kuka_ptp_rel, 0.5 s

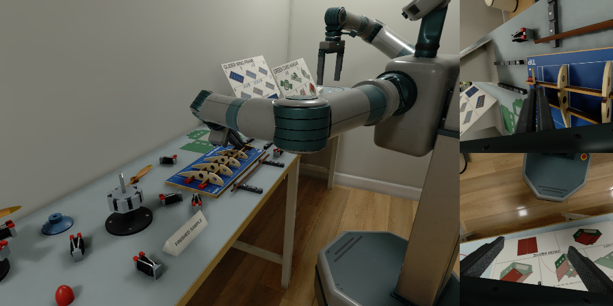R joints 112 31 -79 119 -62 99 -88, 443 -100 189, 0 0 -100, 0 100 0, 128. L joints 64 101 -69 110 137 -66 21, 428 463 45, 23 -68 -69, -29 63 -72, 3. Torso joints 510. Base. Camera -282 1116 433, 69 -60 -40, -66 -75 -2

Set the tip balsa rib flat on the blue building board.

L: PTP_REL {A1 0.34, A2 -1.70, A3 6.34, A4 2.28, A5 -8.37, A6 -5.22, A7 10.02}
L: GRIP(0.0)
